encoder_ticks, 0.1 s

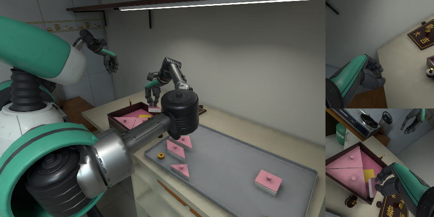R joints 109 10 -88 64 120 -68 -43, 550 103 141, -1 -1 -100, -6 100 -1, 5, tips 15 37 124, 23 57 125, 6 57 125, -10 42 57, -21 42 52. L joints 71 69 -21 99 65 -98 24, 529 431 244, 1 -1 -100, -98 -18 0, 18, tips 15 -30 124, 21 -63 125, 4 -63 125, -12 -64 121, -28 -65 109. Torso joints 186. Base. Camera 37 -533 529, 59 66 -46, 73 -68 -3
3292,2167,1041,2776,3414,1269,1560,5,15,37,124,23,57,125,6,57,125,-10,42,57,-21,42,52,2858,2830,1813,3175,2792,933,2316,18,15,-30,124,21,-63,125,4,-63,125,-12,-64,121,-28,-65,109,186,0,0,2048

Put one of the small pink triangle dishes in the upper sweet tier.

3277,2139,1047,2738,3418,1253,1508,0,16,44,122,23,54,124,7,54,123,-10,42,57,-21,41,53,2856,2831,1813,3175,2793,934,2317,18,15,-29,124,21,-63,125,4,-63,125,-12,-63,121,-28,-65,109,187,0,0,2048
